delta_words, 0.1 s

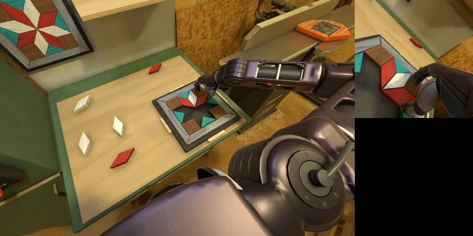R 103 456 400, 0 100 0, -55 0 84, 48, tips 13 9 105, 20 70 105, 6 69 105, -8 34 51, -18 34 46. Base. Head -32 58. Camera 524, 0 85 53, 100 0 0

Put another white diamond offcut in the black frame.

R left 27 up 6 near 11 ccw 9 open 1t500500500i500500500m500501500r500500501l500500502 B500500500
